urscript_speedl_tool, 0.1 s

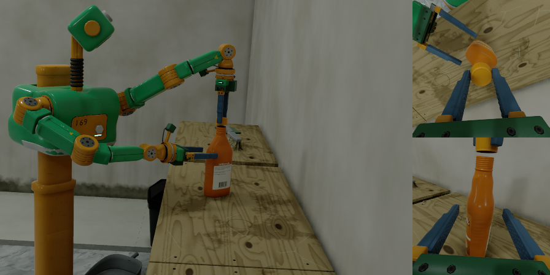R 30 448 1718, 83 10 55, 55 0 -83, 80. L 74 333 1750, 0 100 -1, 33 1 94, 39. Camera 1446, 1 22 97, 100 -6 0

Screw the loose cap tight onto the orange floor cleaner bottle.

speedl(in_tool([0.001, 0.003, 0.026, 0.00, 0.00, 0.00]), a=5) # right
rq_move(0) # right
speedl(in_tool([-0.006, 0.001, 0.021, 0.00, 0.00, 0.00]), a=5) # left
rq_move(162) # left
